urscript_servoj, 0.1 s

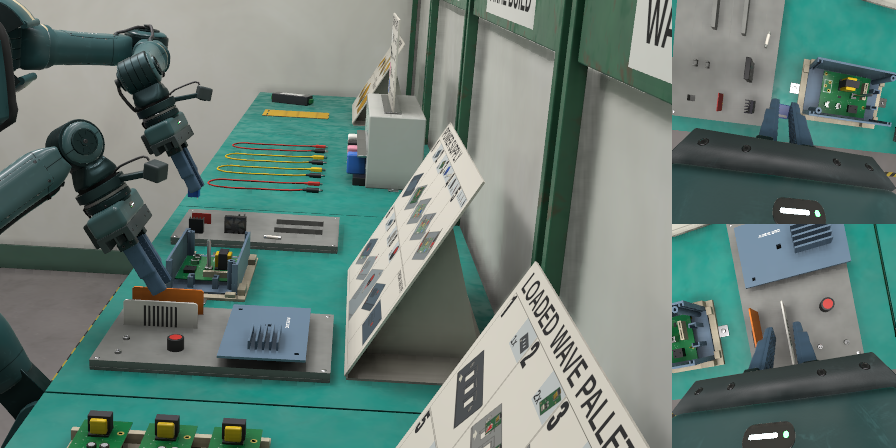R joints 20 47 -24 131 -145 95 43, 437 -251 79, 52 0 -85, 0 -100 0, 25. L joints 85 48 -91 131 -123 85 82, 423 143 120, 47 -3 -88, -6 -100 0, 14. Torso joints 335. Base. Camera 674 -1444 508, 0 96 -27, 100 2 5
servoj([0.3450, 0.8138, -0.4122, 2.2874, -2.5297, 1.6576, 0.7556]) # right
rq_move(196) # right
servoj([1.4848, 0.8307, -1.5798, 2.2906, -2.1426, 1.4785, 1.4281]) # left
rq_move(222) # left
set_torso([0.335])
set_base([0.000, 0.000, 0.0000])

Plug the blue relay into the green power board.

servoj([1.4853, 0.8085, -1.5713, 2.2535, -2.0919, 1.3355, 1.1237]) # left
rq_move(254) # left
